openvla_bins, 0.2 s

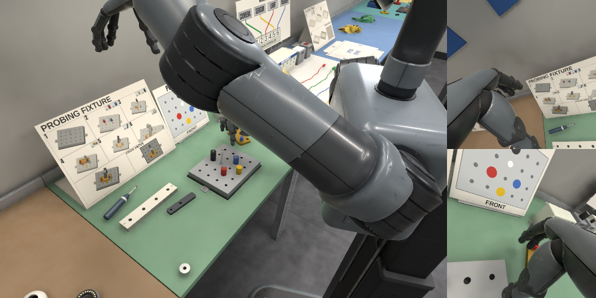R 21 -57 1197, -7 76 64, -31 -63 71, 79, tips 17 -1 123, 28 94 125, 6 95 125, -13 40 67. L -213 -238 681, -4 78 63, 97 17 -15, 96, tips 17 13 122, 29 -106 123, 6 -107 125, -18 -107 121. Base. Camera 783, 4 -78 -63

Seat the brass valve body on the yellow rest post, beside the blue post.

137 120 141 125 172 163 210 128 128 128 128 128 128 128 128 128 128 128 128 128 128 128 128 128 128 255 128 128 128 128 128 128 128 128 128 128 128 128 128 128 128
